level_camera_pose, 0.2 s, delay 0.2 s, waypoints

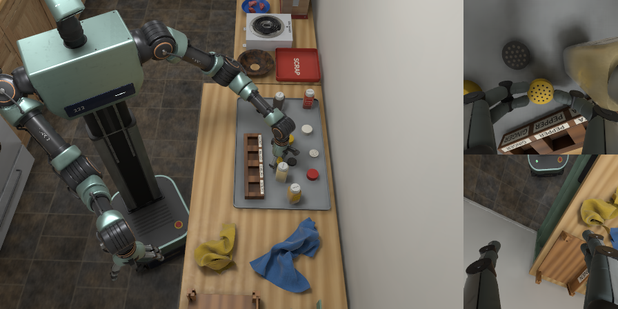R -302 1170 372, 0 100 0, 89 0 47, 126, tips 0 -75 146, 12 74 147, -12 74 147. L 185 1423 909, 0 100 0, -55 0 -83, 33, tips 0 26 129, 12 -23 130, -12 -24 130. Base. Camera 2309, -1 83 55, 100 1 0
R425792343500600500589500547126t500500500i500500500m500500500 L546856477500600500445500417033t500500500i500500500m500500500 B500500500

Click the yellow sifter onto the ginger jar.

R424792343500600500589500547126 L546833475499600500444500417018t500494497i500505498m500506498
